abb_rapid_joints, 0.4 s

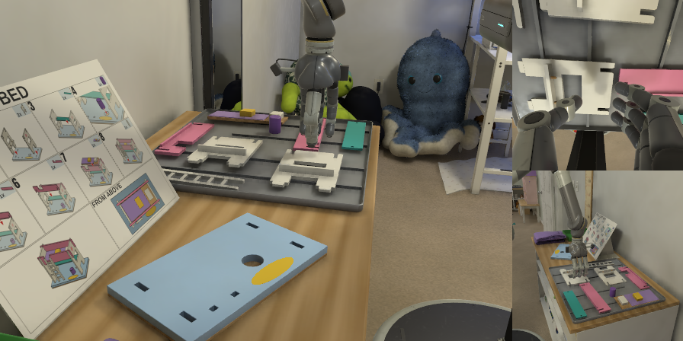R joints -19 50 -31 124 60 29 20, 473 -68 80, 0 0 -100, -6 -100 0, 53, tips 0 -39 175, 30 37 178, 0 37 178, -30 37 178. Torso joints 836. Base. Camera 415 998 429, 16 -91 -39, -98 -18 1
MoveAbsJ [-19.4,50.0,-31.1,124.0,59.6,29.2,19.6], vmax, fine, tool0;
g_MoveTo 53.2;
Set_thumb [0.0,-39.4,175.4];
Set_index [30.3,37.2,177.6];
Set_middle [0.0,37.2,177.6];
Set_ring [-30.3,37.2,177.6];
Set_torso [836.2];
Set_base [0.0,0.0,0.0];

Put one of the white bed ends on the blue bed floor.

MoveAbsJ [-17.0,52.2,-28.4,122.8,62.7,27.6,17.3], vmax, fine, tool0;
g_MoveTo 53.9;
Set_thumb [0.0,-39.8,175.4];
Set_index [30.3,37.6,177.7];
Set_middle [0.0,37.6,177.7];
Set_ring [-30.3,37.5,177.7];
